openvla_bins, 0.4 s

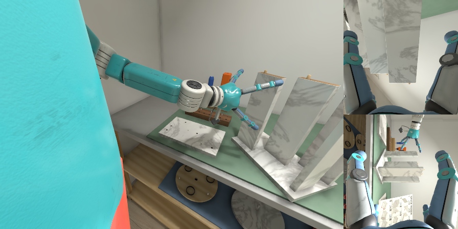R 277 208 101, 9 -49 87, 71 -58 -40, 126, tips 0 -86 115, 86 0 115, 0 86 115, -86 0 115. L 256 -54 419, 96 -1 29, -27 27 92, 126, tips 0 95 107, 96 0 108, 0 -97 108, -96 0 108. Base. Head 59 30. Camera 399, 0 -87 -50

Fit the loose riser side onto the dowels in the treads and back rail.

128 128 128 128 128 128 255 128 128 128 128 128 128 128 128 128 128 128 128 133 136 134 134 139 109 255 128 128 128 128 128 128 128 128 128 128 128 128 128 128 128 128 128
